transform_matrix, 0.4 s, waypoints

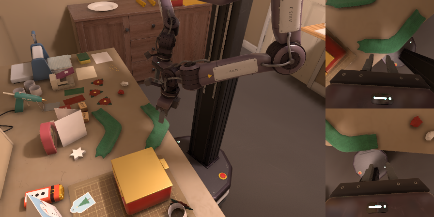R 129 -173 107, 18 -3 -98, -15 -99 0, 36. L 284 27 108, 6 -14 -99, -91 -41 0, 36. Base. Camera 788 547 747, -53 -56 -64, -73 68 2
right matrix: 0.971 -0.153 0.184 0.129 -0.150 -0.988 -0.028 -0.173 0.186 0.000 -0.983 0.107; gripper: 0.036
left matrix: 0.403 -0.913 0.062 0.284 -0.902 -0.407 -0.140 0.027 0.153 0.000 -0.988 0.108; gripper: 0.036
base: 0.000 0.000 0.000

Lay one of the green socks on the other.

right matrix: 0.971 -0.153 0.184 0.128 -0.150 -0.988 -0.028 -0.173 0.186 0.000 -0.982 0.107
left matrix: 0.402 -0.913 0.064 0.284 -0.902 -0.408 -0.140 0.028 0.154 -0.002 -0.988 0.108
base: 0.057 0.006 0.042
